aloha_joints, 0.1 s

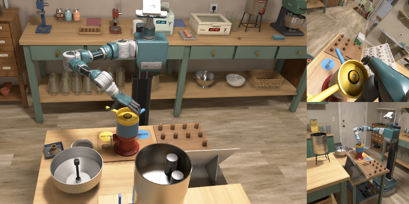R joints 92 63 -86 97 119 -71 -49, 508 -191 273, -2 0 -100, 16 99 -1, 96, tips 15 -31 111, 21 124 112, 4 125 113, -13 126 110, -29 120 90. Torso joints 694. Base. Camera 1783 -325 1209, -81 18 -56, 17 98 8
[1.603, 1.096, -1.507, 1.698, 2.080, -1.233, -0.861, 1.00, 0.015, -0.031, 0.111, 0.021, 0.124, 0.112, 0.004, 0.125, 0.113, -0.013, 0.126, 0.110, -0.029, 0.120, 0.090, 0.694, 0.000, 0.000, 0.000]

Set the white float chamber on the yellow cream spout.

[1.623, 1.191, -1.524, 1.666, 2.095, -1.250, -0.904, 1.00, 0.015, -0.031, 0.112, 0.021, 0.124, 0.112, 0.004, 0.125, 0.113, -0.013, 0.126, 0.110, -0.029, 0.121, 0.088, 0.694, 0.000, 0.000, 0.000]
